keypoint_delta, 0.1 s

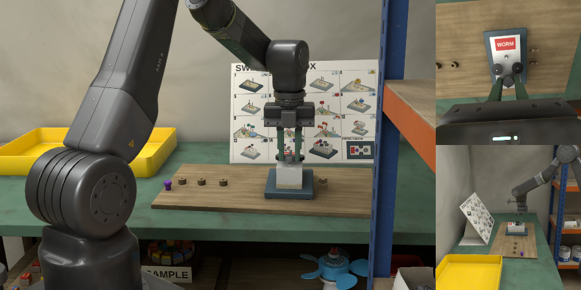R 149 364 1077, 0 100 1, 99 0 -17, 25. Base. Camera 467, -1 30 96, 100 4 0

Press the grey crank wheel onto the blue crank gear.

R500506500524499495476500503 B500500500
